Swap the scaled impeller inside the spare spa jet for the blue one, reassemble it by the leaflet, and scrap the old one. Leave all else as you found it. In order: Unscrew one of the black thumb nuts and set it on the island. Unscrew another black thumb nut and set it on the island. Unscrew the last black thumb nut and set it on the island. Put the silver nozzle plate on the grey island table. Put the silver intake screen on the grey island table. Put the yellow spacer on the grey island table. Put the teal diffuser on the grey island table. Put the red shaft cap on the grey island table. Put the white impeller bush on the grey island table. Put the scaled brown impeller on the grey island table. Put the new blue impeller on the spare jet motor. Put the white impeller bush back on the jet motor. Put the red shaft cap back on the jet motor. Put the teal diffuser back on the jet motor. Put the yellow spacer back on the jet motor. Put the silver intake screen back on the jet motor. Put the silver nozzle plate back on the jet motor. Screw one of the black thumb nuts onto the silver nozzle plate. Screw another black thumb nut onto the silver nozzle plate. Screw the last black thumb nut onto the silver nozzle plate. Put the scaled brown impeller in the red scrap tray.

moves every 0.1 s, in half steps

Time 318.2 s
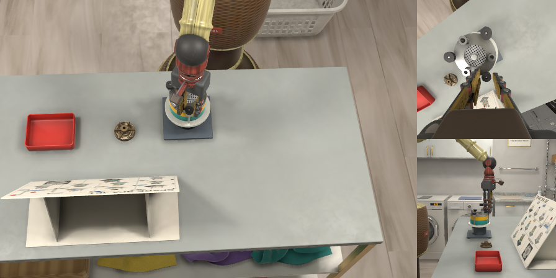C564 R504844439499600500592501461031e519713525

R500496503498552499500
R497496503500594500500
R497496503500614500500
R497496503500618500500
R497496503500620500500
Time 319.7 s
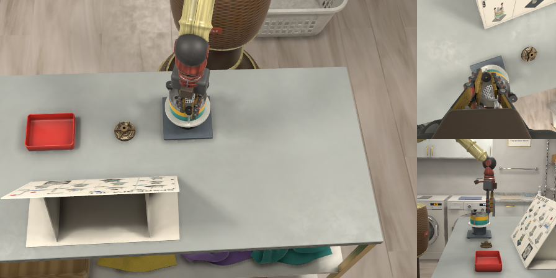C564 R504844440500600500405500530022e519713525

R500496503500620500500
R500496503500620500500
R500496500500618500500
R500496500500618500500
R500496500500618500500
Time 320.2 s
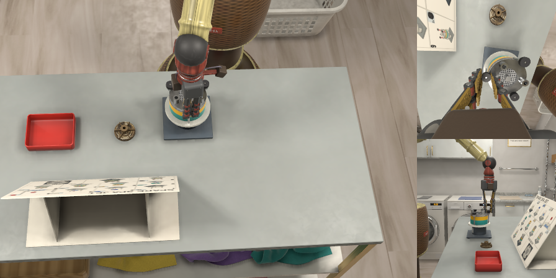C564 R504844440500600500486500599022e518713525

R500496500500620500500
R500496500500620500500
R499496502500618500500
R499496502500618500500
R499496502500618500500
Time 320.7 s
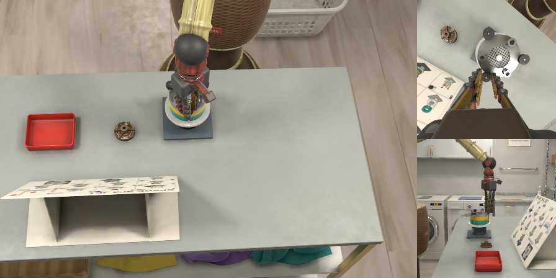C564 R504844440500600500583500556022e518713525

R499496502500610500500
R499496502500570500500
hold
R499496502500504500500
hold
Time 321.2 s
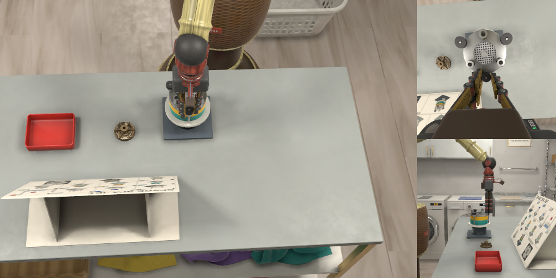C564 R504844440500600500600500506022e518713525

hold
R499496502500498500510
hold
hold
R499496502500490500500
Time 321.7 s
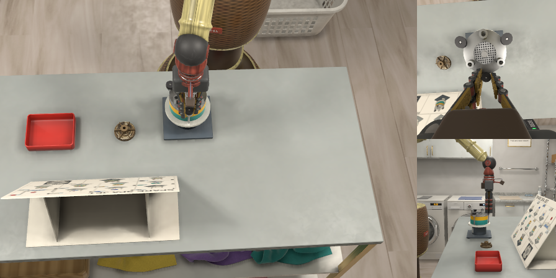C564 R504844440500600500600500507024e518713525

R499496502500450500500
R497498503500406500500
R497498503500386500500
R499498504500382500500
R500496503500380500500
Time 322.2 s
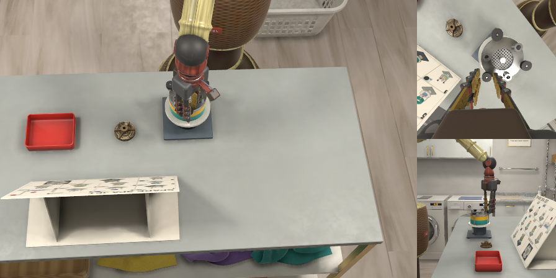C564 R504844440500600500555500584032e518713525

R500496503500380500500
R499496502498382499500
R497498503498382499500
R497496503500382500500
R499496504500382500500
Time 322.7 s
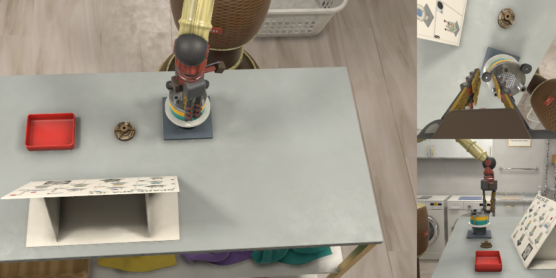C564 R504844440500600500449500586032e518713525

R500498503500382500500
R499498502500382500500
R499496502500382500500
R499496502500382500500
R499496504500380500500
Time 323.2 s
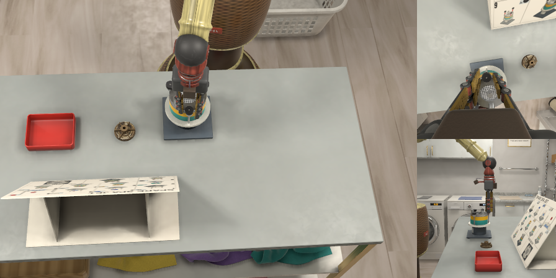C564 R504844439500600500400500492032e518713525

R500498503500380500500
R499498502500382500500
R499498502500382500500
R499496502498382499500
R499496504498382499500
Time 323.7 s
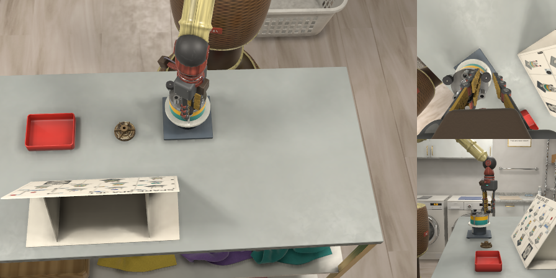C564 R504844439500600500464500407032e518713525

R497496503500382500500
R499496502500382500500
R499496502500382500500
R500498503498380499500
R500498503498380499500
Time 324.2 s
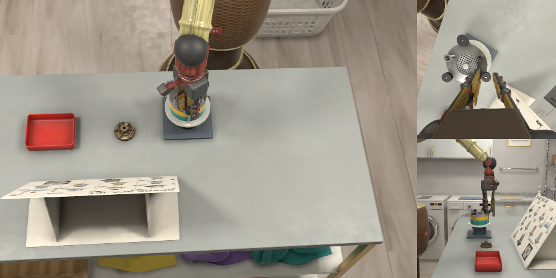C564 R504844439500600500569500427032e518713525

R497496503500390500500
R497496503500432500500
R500496503500476500500
hold
hold
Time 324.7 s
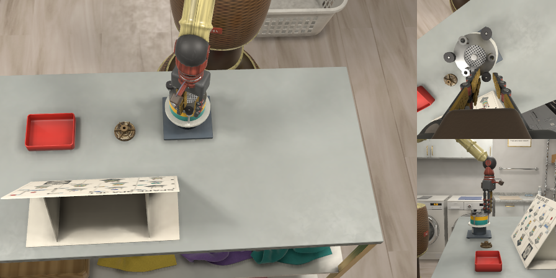C564 R504844440500600500592500461032e519713525

R499498502498502499480
hold
hold
R497496503500508500500
R499496504500544500500
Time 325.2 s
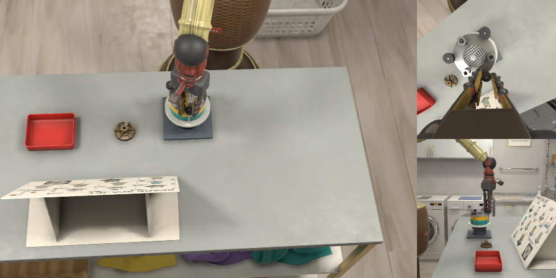C564 R504844439500600500589500455023e518713525

R500496503500580500500
R500496503500598500500
R500496503500604500500
R500496503500604500500
R500496503500604500500
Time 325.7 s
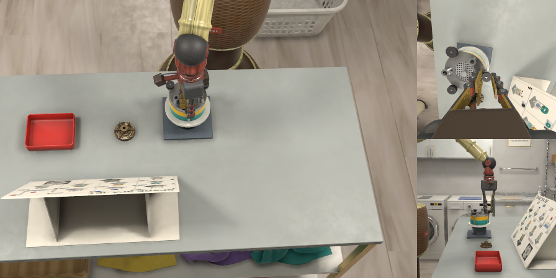C564 R504844440500600500517500401022e518713525

R500496503500604500500
R500496503500604500500
R500496503500604500500
R499496502500604500500
R499496502500604500500
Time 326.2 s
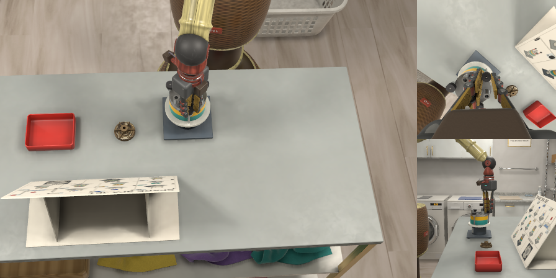C564 R504844440500600500427499431022e519713525

R499496502500604500500
R500496500500604500500
R500496500500604500500
R499496502500604500500
R499494502498604499500
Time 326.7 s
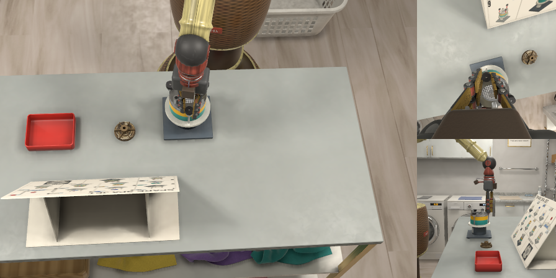C564 R504844440500600500402500522022e519713525

R499494502498604499500
R499494502500604500500
R499494502500604500500
R499494502500600500500
R499494502500584500500
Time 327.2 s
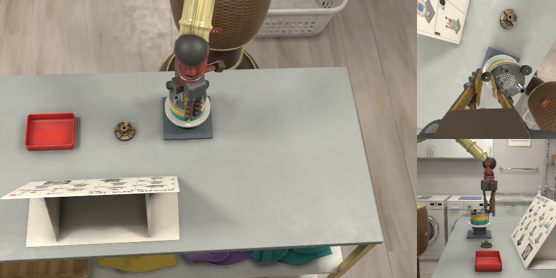C564 R504844440500600500461500592022e518713525

R499494502500566500500
R499494502500558500500
R499494502500556500500
R499494502500556500500
R499494502499554502500
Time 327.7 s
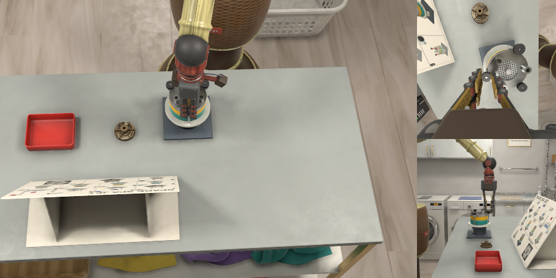C564 R504844440500600500514500599022e518713525

R499494502499540502500
R497494503500528500500
R497494503500522500500
R497496503500496500500
hold
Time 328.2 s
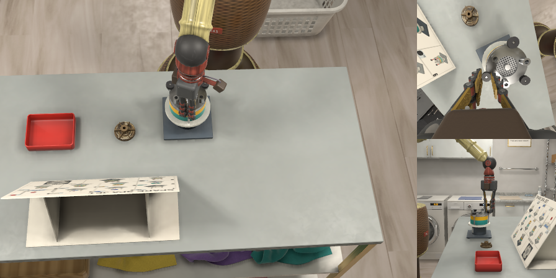C564 R504844440500600500527500596022e519713525

hold
hold
hold
R497496503500496500514
hold
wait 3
